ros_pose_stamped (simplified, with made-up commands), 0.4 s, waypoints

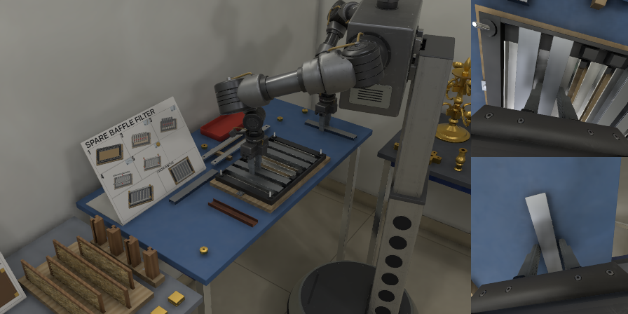R 263 -352 865, -1 0 -100, -28 -96 0, 38. L 422 98 893, -3 1 -100, -29 -96 0, 29. Base. Camera -80 1573 1949, 31 -78 -54, -93 -36 -1
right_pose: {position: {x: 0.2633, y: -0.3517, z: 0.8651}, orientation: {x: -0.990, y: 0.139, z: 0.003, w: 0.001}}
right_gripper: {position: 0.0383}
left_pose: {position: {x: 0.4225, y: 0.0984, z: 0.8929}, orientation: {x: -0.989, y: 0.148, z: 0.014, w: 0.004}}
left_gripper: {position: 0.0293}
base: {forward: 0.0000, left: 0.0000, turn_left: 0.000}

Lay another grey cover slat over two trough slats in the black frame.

right_pose: {position: {x: 0.2635, y: -0.3514, z: 0.8653}, orientation: {x: -0.990, y: 0.140, z: 0.003, w: 0.001}}
left_pose: {position: {x: 0.4223, y: 0.0987, z: 0.8904}, orientation: {x: -0.989, y: 0.150, z: -0.001, w: 0.000}}
left_gripper: {position: 0.0003}
base: {forward: -0.0001, left: 0.0000, turn_left: 0.000}
